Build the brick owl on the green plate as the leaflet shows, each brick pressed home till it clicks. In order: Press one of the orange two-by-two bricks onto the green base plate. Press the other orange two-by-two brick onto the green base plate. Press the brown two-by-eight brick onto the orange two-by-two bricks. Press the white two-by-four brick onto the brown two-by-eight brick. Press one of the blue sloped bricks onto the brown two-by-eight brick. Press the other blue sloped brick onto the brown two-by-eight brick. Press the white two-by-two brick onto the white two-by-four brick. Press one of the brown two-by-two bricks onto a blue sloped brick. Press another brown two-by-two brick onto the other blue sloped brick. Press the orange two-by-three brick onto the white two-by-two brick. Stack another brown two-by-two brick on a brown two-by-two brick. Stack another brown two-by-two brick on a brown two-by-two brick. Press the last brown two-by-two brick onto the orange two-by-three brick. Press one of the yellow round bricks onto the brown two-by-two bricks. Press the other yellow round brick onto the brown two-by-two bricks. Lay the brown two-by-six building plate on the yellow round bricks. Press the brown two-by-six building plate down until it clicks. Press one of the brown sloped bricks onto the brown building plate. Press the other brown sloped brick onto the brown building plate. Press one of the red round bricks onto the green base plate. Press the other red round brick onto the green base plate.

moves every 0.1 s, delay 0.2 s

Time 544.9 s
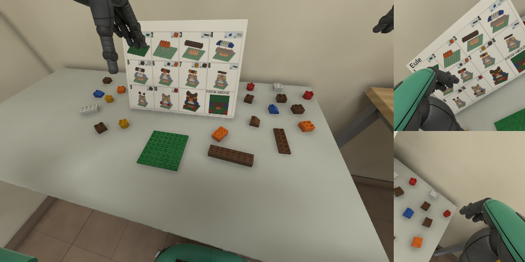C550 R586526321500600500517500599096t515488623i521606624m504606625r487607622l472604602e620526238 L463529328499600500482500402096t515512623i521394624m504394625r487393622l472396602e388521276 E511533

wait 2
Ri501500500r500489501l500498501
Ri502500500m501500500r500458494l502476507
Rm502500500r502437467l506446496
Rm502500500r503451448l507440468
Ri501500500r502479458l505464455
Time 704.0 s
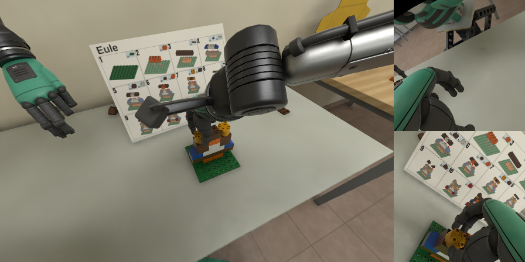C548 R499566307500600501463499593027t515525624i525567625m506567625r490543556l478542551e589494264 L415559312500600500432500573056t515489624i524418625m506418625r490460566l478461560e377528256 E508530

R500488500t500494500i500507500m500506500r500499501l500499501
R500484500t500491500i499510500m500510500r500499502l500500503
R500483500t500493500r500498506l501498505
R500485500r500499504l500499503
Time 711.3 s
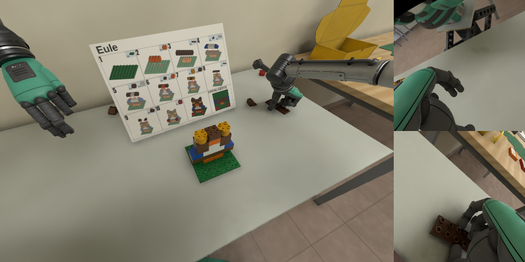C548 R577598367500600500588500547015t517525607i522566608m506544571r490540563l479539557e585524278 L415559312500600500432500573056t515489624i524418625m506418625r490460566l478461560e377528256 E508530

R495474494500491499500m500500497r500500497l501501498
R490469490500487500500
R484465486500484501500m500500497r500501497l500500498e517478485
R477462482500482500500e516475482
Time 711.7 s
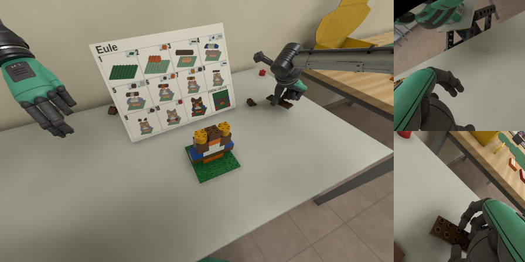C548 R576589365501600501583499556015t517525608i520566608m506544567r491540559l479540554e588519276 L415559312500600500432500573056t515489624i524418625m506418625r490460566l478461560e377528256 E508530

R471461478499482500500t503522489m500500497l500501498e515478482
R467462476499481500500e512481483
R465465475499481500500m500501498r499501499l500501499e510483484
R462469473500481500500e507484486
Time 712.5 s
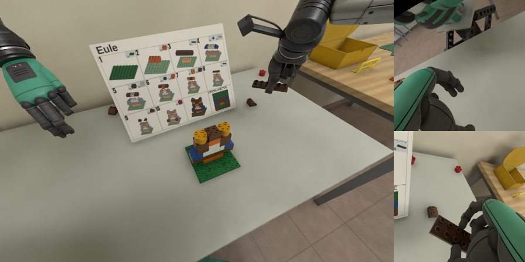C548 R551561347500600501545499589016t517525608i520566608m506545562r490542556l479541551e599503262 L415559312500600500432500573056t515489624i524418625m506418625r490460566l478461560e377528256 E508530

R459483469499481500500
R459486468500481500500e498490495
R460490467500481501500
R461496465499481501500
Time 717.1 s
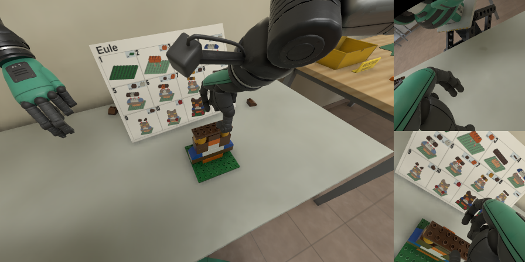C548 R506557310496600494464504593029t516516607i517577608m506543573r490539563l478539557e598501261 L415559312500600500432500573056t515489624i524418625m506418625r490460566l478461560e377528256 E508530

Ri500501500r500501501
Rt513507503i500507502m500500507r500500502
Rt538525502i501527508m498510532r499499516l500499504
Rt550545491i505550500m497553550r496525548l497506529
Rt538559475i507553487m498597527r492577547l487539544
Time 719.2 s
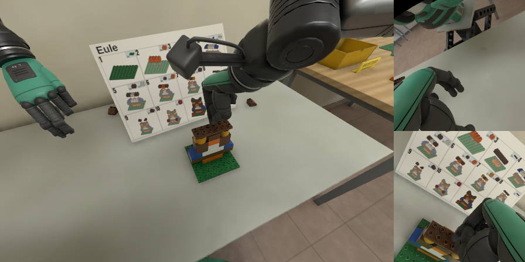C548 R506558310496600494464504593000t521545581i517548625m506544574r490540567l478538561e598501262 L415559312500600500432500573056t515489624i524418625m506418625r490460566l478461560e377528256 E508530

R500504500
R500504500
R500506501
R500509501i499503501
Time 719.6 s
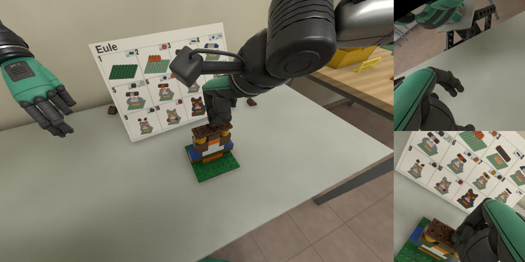C548 R506560310496600494464504593000t521545580i517548624m506544574r490540566l478539560e598501261 L415558312500600500432500573056t515489624i524418625m506418625r490460566l478461560e377528256 E508530

R500513501i499503501
R500516501i499504502
R500518501
R500519500
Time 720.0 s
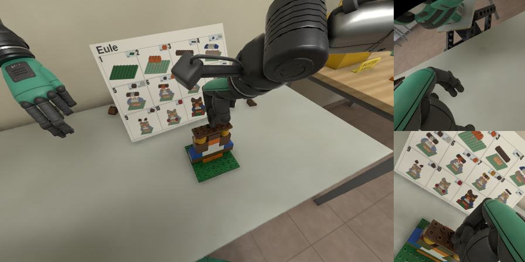C548 R506561311495600495464502593000t521545580i518544623m506544574r490540566l478539560e598502262 L415558312500600500432500573056t515489624i524418625m506418625r490460566l478461560e377528257 E508530

Ri498510504
R501517497
Ri498513505
hold
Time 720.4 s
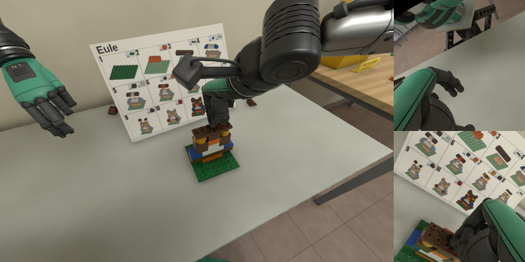C548 R506562313494600496464502593000t521544580i519538620m506544574r490540566l478539560e598503263 L415559312500600500432500573056t515489624i524418625m506418625r490460566l478461560e377528257 E508530

Ri498514505
Ri497515505
R501518498i497516505
R501520499i497517505
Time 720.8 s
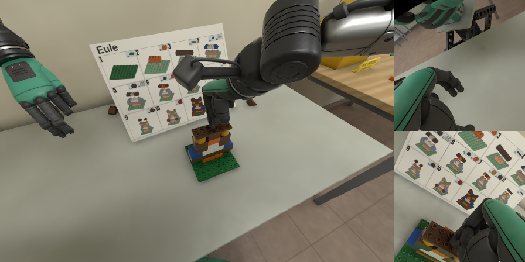C548 R506562312494600495464502593000t521543581i519539621m506544574r490540566l478539560e598503263 L415558312500600500432500573056t515489624i524418625m506418625r490460566l478461560e377528257 E508530

Ri497518505
Ri497520506
Ri496521506
Ri496522506
R501519499i496523506 L500501503
R501510495i496524506 L499501508501498499500
R502501491i496525506e500494496 L498503515502496498500
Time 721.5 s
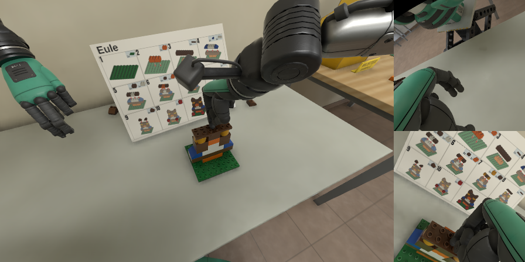C548 R506562312494600495464502593000t521542581i519539621m506544574r490540566l478539560e598503264 L415558312500600500432500573056t515489624i524418625m506418625r490460566l478461560e377528257 E508530

R501495494i496523505 L496507523503493497500
R500490498i496523504 L494512530504491496500
R501485501i497517502 L493516537506488495500
R504483505i500499500 L493519541508486494500
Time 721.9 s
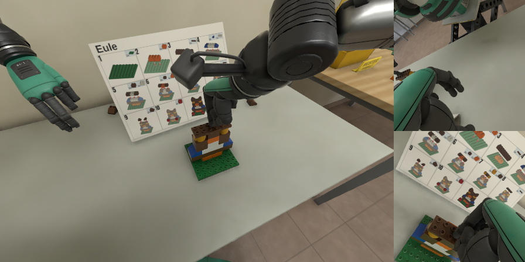C548 R506560309495600494464504593000t521544580i516558627m506544574r490540566l478539560e599501261 L414560318504600504427500568056t515489624i524418625m506418625r490460566l478461560e377528258 E508530

R512490517501501499500i502486497 L493520543509486494500
R521499530501502499500i503483497 L492521544509485495500
R528507539501503500500i502489497e506510500 L493522545510485496500
R531512543501503500500e507511500 L493522545510485496500
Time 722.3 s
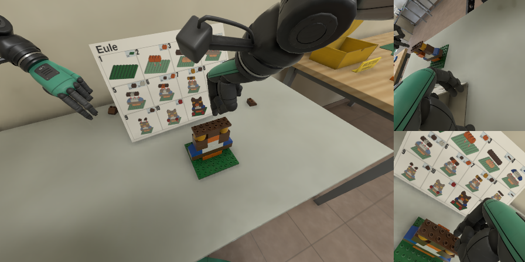C548 R510555314496600495464503593000t521544580i516555626m506544574r490540566l478539560e600501260 L411568337510598515415501552056t515489624i524418625m506418625r490460566l478461560e380529263 E508530

R533514545501502499500i500498499e504512503 L493521542510486496500
R533515545501502499500i500499500e501513506 L494520539509487497500
R532515545502503499500e500513507 L495517533508488498500
R532516545502503499500e497512509 L496515527507491499500
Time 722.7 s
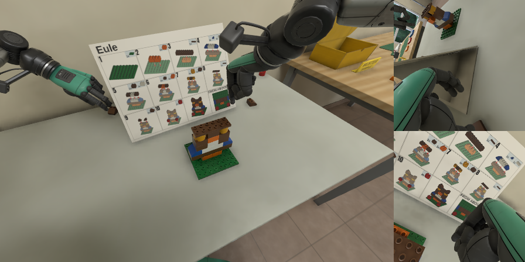C548 R521559330497600496467503595000t521544580i517548624m506544574r490540566l478539560e602506261 L409576353511595529406501535056t515489624i524418625m506418625r490460566l478461560e384532270 E508530

R532515545502503499500 L497512518505494499500
R531515544502503499500 L499512510503496500500
R530514544502503499500 L500506505
R529513541502503499500
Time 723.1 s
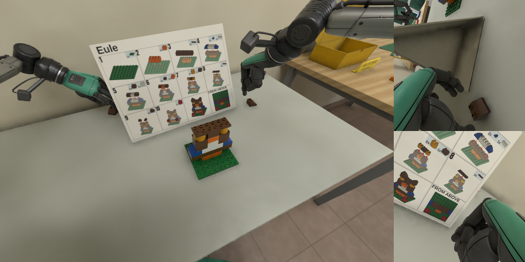C548 R537567352498600498472502596000t521544580i517548625m506544574r490540566l478539560e601511265 L407583366509592539402500522056t515489624i524418625m506418625r490460566l478461560e388535274 E508530

R525511535502502499500
R520510529502502499500e487507512
R514508522e489505509
R510505515501501499500
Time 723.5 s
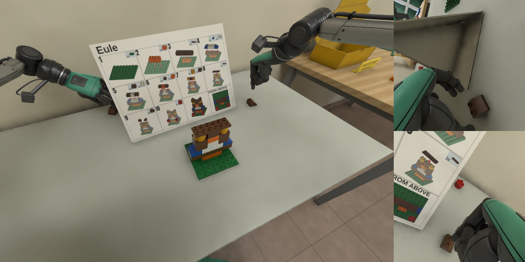C548 R548572369499600499475501597000t521544580i517548624m506544574r490540566l478539560e596518270 L407584367508591540402500521056t515489624i524418625m506418625r490460566l478461560e388535274 E508530

R505502507
hold
hold
hold
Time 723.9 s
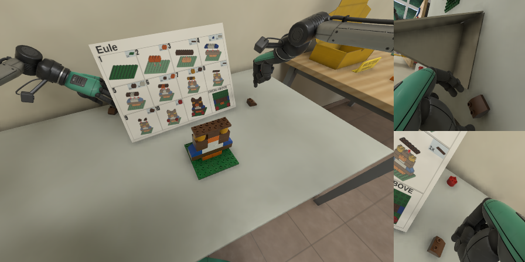C548 R552574374500600500476500597000t521544580i517548624m506544574r490540566l478539560e592520273 L407584367508591540402500521056t515489624i524418625m506418625r490460566l478461560e388535274 E508530

hold
L501507501t500495500i500505500m500505500
L502513502500501500500
L503515503t500495500i500505500
L502513502t500496500i500505500m500504500
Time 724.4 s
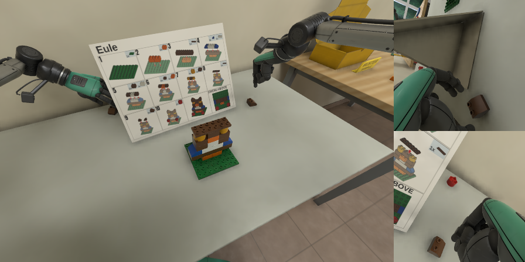C548 R552574374500600500476500597000t521544580i517548624m506544574r490540566l478539560e592520273 L407585367508591540402500521054t515488624i524419625m506419625r490460566l478461560e388536274 E508530

L501511501t500496500m500504500
L500507500t500496500i500504500m500504500
L500504499t500496500i500504500m500504500
L500502499t500496500i500504500m500504500
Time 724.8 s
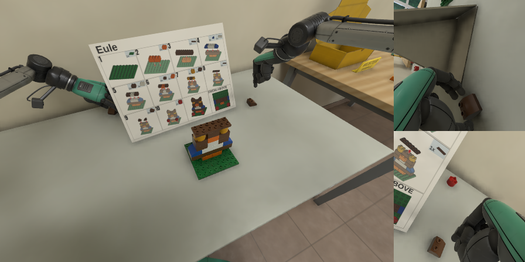C548 R552574374500600500476500597000t521544580i517548624m506544574r490540566l478539560e592520273 L408591368509591540402500522043t515483624i524425625m506424625r490460566l478461560e390538276 E508530

L500501500t500496500i500504500m500504500
Lt500496500i500504500m500504500
Lt500496500i500504500m500504500
L500499499t500501500i500504500m500504500
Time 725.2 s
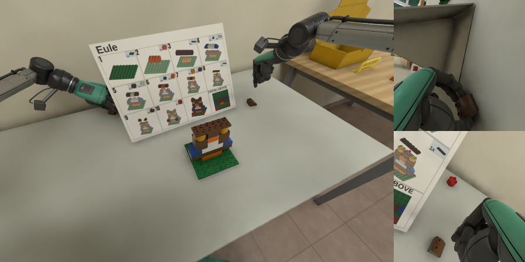C548 R552574374500600500476500597000t521544580i517548624m506544574r490540566l478539560e592520273 L408593368509591540402500522032t515477624i524430625m506430625r490460566l478461560e390538276 E508530

L500495498500501500500t500493498i500503499m500502499
L501489495t502477494i499508498m500508497r500500497l501499498
L504482489500502500500t503471491i498510497m499510496e490490490
L506478482500504500500t502474492i498512497m499511496r500500497l501500497
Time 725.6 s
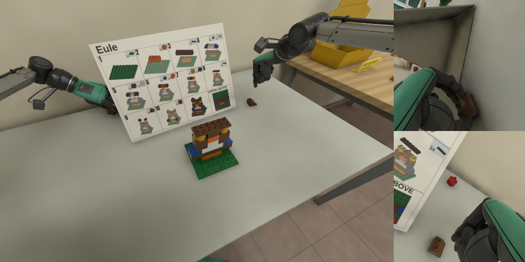C548 R552574374500600500476500597000t521544580i517548624m506544574r490540566l478539560e593520273 L408591367509591540403500522028t515476624i524433625m506433625r490460566l478461560e389538276 E508530

L507475473500508500500t502474491i498514496m499513495r500500497l500500498
L507474465500511500500r500500497l500500498
L506475458500514499500t503473491i499515496m500514495r500500497l500500498
L507478453499517499500t503469489i498517495m500516494r500500497l501499498
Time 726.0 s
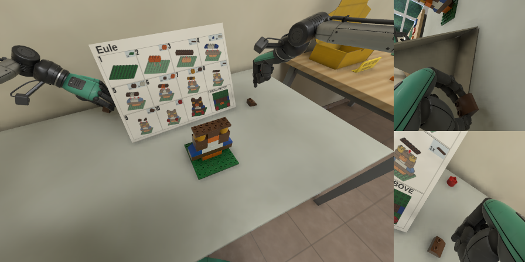C548 R552574374500600500476500597000t521544580i517548624m506544574r490540566l478539560e592520273 L411582358512591539405499530026t515473624i523433625m506433625r490460562l479460556e384534269 E508530

L513480452499518500500t504466486i498518494m499517493l500499498
R500500500 L522481454499516500500t504464485i498519494m499518493r500499497l500499498
L532482461499511500500l500500498
L541484468499507500500i497519493l500499498
